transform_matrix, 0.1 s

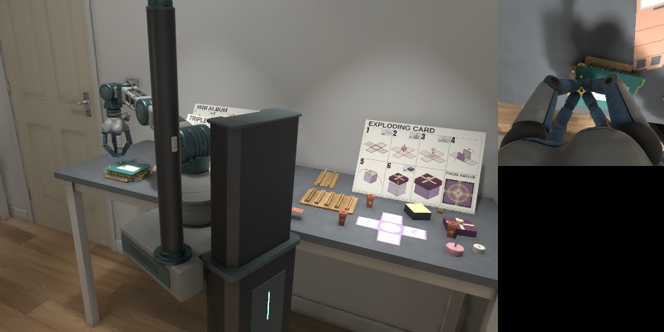R 736 -93 83, 0 -1 -100, -97 24 0, 12, tips 0 -15 158, 16 0 157, 0 17 158, -15 0 157. Base. Camera -679 553 557, 66 -68 -33, -71 -70 3
matrix: -0.241 -0.971 0.000 0.736 -0.970 0.241 -0.007 -0.093 0.006 -0.001 -1.000 0.083; gripper: 0.012; thumb: 0.000 -0.015 0.158; index: 0.016 0.000 0.157; middle: 0.000 0.017 0.158; ring: -0.015 0.000 0.157
base: 0.000 0.000 0.000

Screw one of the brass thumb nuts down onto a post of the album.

matrix: -0.246 -0.969 0.003 0.737 -0.969 0.246 0.000 -0.095 0.000 -0.003 -1.000 0.081; gripper: 0.000; thumb: 0.000 -0.010 0.155; index: 0.010 0.000 0.154; middle: 0.000 0.008 0.154; ring: -0.008 0.000 0.154
